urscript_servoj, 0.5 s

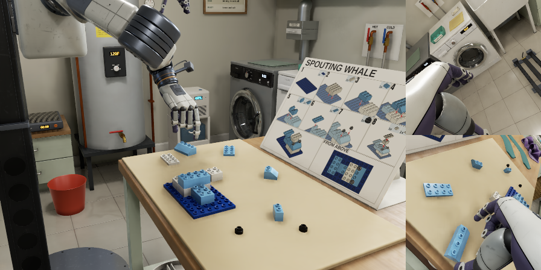R joints 44 68 -83 135 -148 109 -35, 331 -345 69, -1 -1 -100, 24 -97 0, 52, tips 15 1 124, 15 93 125, 7 44 74, -10 41 65, -21 39 59. L joints 82 53 -52 109 66 -97 46, 561 255 400, 0 0 -100, -100 0 0, 96, tips 15 12 123, 21 -106 124, 4 -106 125, -13 -107 122, -28 -104 102. Torso joints 785. Base. Camera -79 -1262 390, 43 85 -31, 89 -45 0
servoj([0.7717, 1.1907, -1.4464, 2.3631, -2.5847, 1.9002, -0.6138]) # right
rq_move(116) # right
set_thumb([0.015, 0.001, 0.124]) # right
set_index([0.015, 0.093, 0.125]) # right
set_middle([0.007, 0.044, 0.074]) # right
set_ring([-0.010, 0.041, 0.065]) # right
set_little([-0.021, 0.039, 0.059]) # right
servoj([1.4311, 0.9195, -0.9116, 1.9016, 1.1449, -1.7004, 0.8011]) # left
rq_move(0) # left
set_thumb([0.015, 0.012, 0.123]) # left
set_index([0.021, -0.106, 0.124]) # left
set_middle([0.004, -0.106, 0.125]) # left
set_ring([-0.013, -0.107, 0.122]) # left
set_little([-0.028, -0.104, 0.102]) # left
set_torso([0.785])
set_base([0.000, 0.000, 0.0000])

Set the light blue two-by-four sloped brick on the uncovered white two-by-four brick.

servoj([0.7284, 1.1884, -1.4789, 2.3146, -2.6565, 1.8212, -0.6023]) # right
set_thumb([0.016, 0.002, 0.124]) # right
set_index([0.015, 0.094, 0.125]) # right
set_middle([0.007, 0.043, 0.073]) # right
set_little([-0.021, 0.040, 0.059]) # right
